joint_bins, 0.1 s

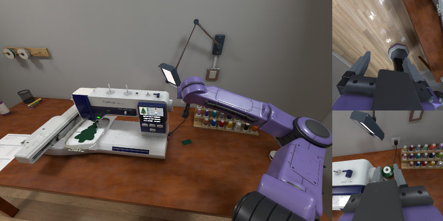R joints 162 87 34 120 -104 -98 100, 530 -499 345, 65 -54 -53, -64 -77 0, 33. L joints 152 1 -25 47 62 -135 30, 528 363 511, 0 0 -100, 0 -100 0, 94. Torso joints 691. Camera 119 -55 674, 64 -50 -58, -62 -79 0

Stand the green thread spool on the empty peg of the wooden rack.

124 131 124 119 117 140 123 73 128 128 128 128 128 128 128 255 128
